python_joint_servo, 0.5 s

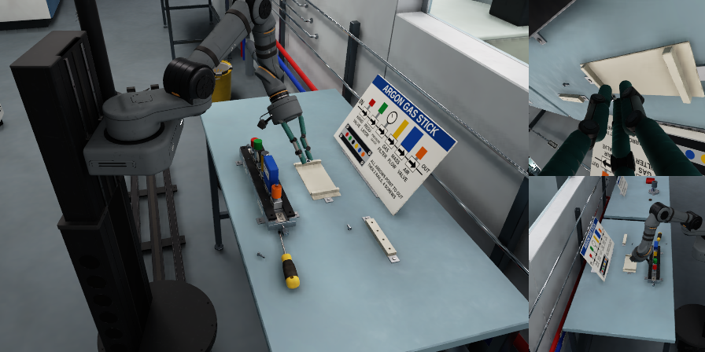R joints -23 -29 56 113 -77 54 67, 525 168 65, 39 -54 -74, -35 66 -67, 13. Torso joints 816. Base. Camera 406 -991 846, -1 81 -59, 100 1 0
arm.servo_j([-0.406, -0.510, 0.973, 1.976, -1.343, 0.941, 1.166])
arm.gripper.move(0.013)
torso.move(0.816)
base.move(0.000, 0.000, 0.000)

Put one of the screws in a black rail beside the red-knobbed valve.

arm.servo_j([-0.674, -0.416, 1.101, 1.889, -1.331, 1.191, 0.240])
arm.gripper.move(0.010)
